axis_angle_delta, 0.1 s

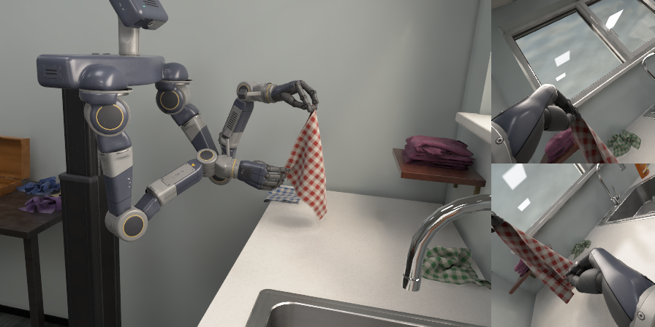R 497 92 1083, 74 66 -14, 67 -74 0, 0, tips 17 50 123, 23 57 127, 5 46 124, -13 47 122, -28 49 109. L 561 107 1281, 75 -31 -58, -54 22 -81, 0, tips 12 -50 122, 21 -45 124, 3 -54 125, -12 -46 119, -28 -49 109. Base. Camera 690 -1188 1442, -23 94 -25, 97 25 5

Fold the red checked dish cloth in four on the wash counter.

right position: 0.3 -0.5 0.0; rotation: -0.86 -0.51 0.00 1.4; thumb: 0.3 3.2 -2.1; index: -0.4 -2.8 -1.3; middle: 0.1 -1.0 -0.7; ring: 0.0 0.0 0.0; little: 0.0 0.1 0.0
left position: 0.2 0.1 0.0; thumb: 0.8 -3.1 -1.9; index: -0.3 1.9 -1.0; middle: 0.2 1.0 -0.5; ring: 0.0 -0.1 0.0; little: 0.0 -0.1 0.0
